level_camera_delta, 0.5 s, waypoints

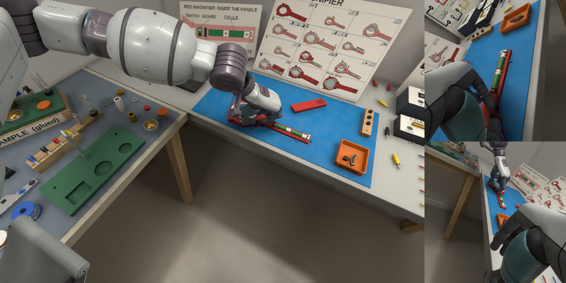R 519 432 106, -17 98 10, -62 -18 76, 38, tips 21 29 153, 30 87 155, 6 87 154. L 149 483 438, -3 98 17, -99 0 -15, 8, tips 24 -39 132, 26 -79 135, 9 -56 79. Base. Camera 500, 0 80 60, 100 0 0

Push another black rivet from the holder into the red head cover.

R500500500t500501500i500500500m500500500 L561465501500509500498t500500501i500501500m500502511
